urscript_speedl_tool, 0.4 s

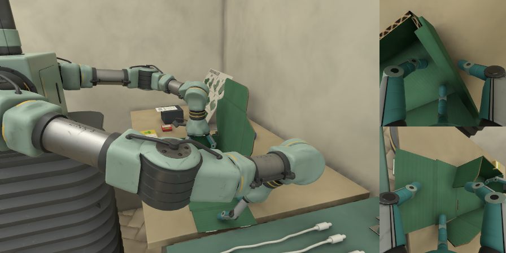R 86 404 545, -55 69 47, 29 -36 89, 96, tips 0 -56 147, 48 28 147, -48 27 147. L 19 421 847, -1 100 4, -17 -4 98, 67, tips 0 41 143, 36 -20 144, -35 -20 143. Base. Camera 441, -1 34 94, 100 3 0

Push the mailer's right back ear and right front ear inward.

speedl(in_tool([0.001, 0.000, 0.000, 0.00, 0.00, 0.00]), a=5) # right
rq_move(78) # right
set_thumb([0.000, 0.000, -0.003]) # right
set_index([0.000, 0.000, 0.000]) # right
set_middle([0.000, 0.000, 0.000]) # right
speedl(in_tool([0.000, -0.005, 0.023, 0.01, 0.00, 0.00]), a=5) # left
rq_move(136) # left
set_thumb([0.000, 0.000, 0.000]) # left
set_index([0.000, 0.000, 0.000]) # left
set_middle([0.000, 0.000, 0.000]) # left
set_base([0.000, 0.000, 0.000])
